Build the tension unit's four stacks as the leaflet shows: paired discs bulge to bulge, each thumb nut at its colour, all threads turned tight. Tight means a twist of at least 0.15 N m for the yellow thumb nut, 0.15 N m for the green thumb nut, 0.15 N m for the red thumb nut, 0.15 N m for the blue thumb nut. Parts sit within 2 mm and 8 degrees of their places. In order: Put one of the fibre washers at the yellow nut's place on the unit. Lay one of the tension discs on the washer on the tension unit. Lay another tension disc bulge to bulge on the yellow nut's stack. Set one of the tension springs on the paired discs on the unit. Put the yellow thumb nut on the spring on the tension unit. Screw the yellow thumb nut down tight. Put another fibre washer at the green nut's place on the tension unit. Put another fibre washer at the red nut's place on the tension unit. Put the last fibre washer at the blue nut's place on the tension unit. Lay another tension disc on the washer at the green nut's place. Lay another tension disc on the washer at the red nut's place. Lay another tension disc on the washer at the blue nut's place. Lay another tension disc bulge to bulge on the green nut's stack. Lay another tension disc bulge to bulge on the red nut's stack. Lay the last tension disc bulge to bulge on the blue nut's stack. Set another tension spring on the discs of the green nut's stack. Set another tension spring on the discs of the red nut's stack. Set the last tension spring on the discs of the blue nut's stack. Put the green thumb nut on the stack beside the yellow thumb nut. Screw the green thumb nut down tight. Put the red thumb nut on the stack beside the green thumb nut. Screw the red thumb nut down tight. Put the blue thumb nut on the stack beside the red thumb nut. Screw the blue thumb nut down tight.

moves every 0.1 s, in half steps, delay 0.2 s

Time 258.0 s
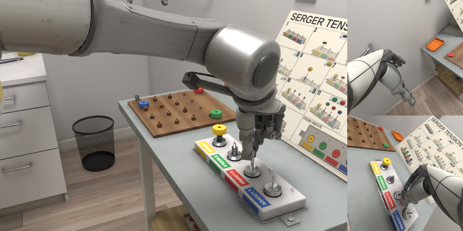C524 R535581389500600501553500585000t518539622i519562624m507548570r489546562e451504324 L477531562500600500403500476104t509510633i525388635m506387635r489387631e390528600

R498504502
R498504500t500505499
R498504500t500505499
R498510500t500505499
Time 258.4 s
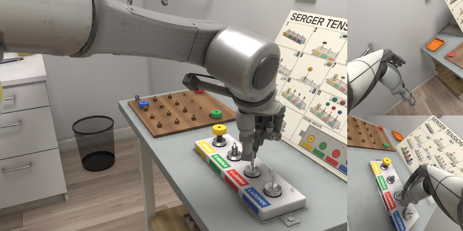C524 R536581389500600501553500585000t518538622i519562624m507548570r489546562e451504324 L477531562500600500403500476104t509510633i525388635m506387635r489387631e390528600

R498516500t500505498
R498520500t500505498
R498520500t500505498
R498520500t500504499
